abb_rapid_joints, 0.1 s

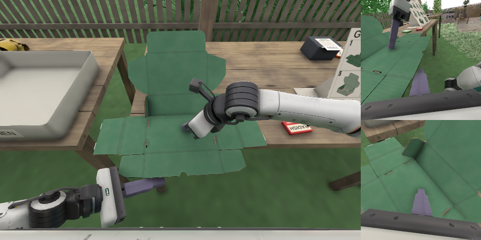R joints 68 37 -83 119 -126 66 35, 450 -21 819, 35 39 -85, 75 -66 1, 0. L joints 28 71 -87 134 -21 -8 -121, 281 62 769, 36 -81 -46, -92 -40 0, 0. Torso joints 300. Base. Head 0 53. Camera 141 0 1262, 61 0 -79, 0 -100 0
T_ROB_R: MoveAbsJ [68.2,37.2,-83.0,118.7,-125.7,66.4,34.7], vmax, fine, tool0;
T_ROB_R: g_MoveTo 0.0;
T_ROB_L: MoveAbsJ [28.0,71.2,-87.0,133.6,-21.1,-8.3,-121.4], vmax, fine, tool0;
T_ROB_L: g_MoveTo 0.0;
Set_torso [300.4];
Set_base [0.0,0.0,0.0];
Set_head [0.0,52.8];

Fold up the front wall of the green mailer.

T_ROB_R: MoveAbsJ [67.1,36.6,-84.1,116.9,-125.9,65.6,33.9], vmax, fine, tool0;
T_ROB_L: MoveAbsJ [39.1,73.3,-93.5,137.0,-10.9,-9.4,-126.5], vmax, fine, tool0;
Set_base [0.0,0.1,0.0];
